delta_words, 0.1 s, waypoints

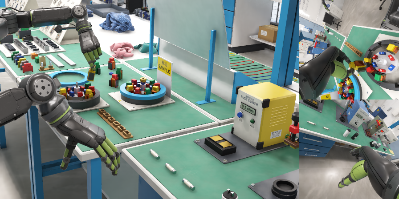R -123 541 903, 1 100 1, 100 -1 3, 96, tips 15 -12 123, 21 106 124, 4 106 125, -13 107 122, -28 104 102. L -212 568 1728, 31 95 5, -16 0 99, 8, tips 15 -31 124, 15 -63 125, 7 -45 63, -10 -42 56, -22 -42 51. Base. Camera 733, 1 38 93, 100 -3 0

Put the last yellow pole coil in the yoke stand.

R down 1 near 1 tipaway 0 L left 53 down 4 away 54 tipnear 1 cw 8 tipleft 14 close 8t501487497i502513496m500500501r500500500l500500500
